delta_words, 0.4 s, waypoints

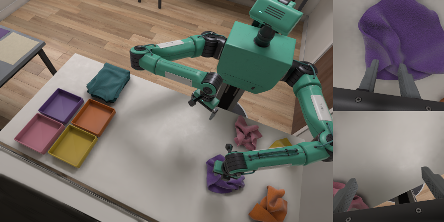R 208 837 496, 0 100 0, -71 0 70, 110. L 300 969 214, 0 100 1, 96 1 -28, 33. Base. Camera 1049, 3 86 50, 100 -4 0

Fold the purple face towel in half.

R right 0 L down 31 cw 4 B500500500
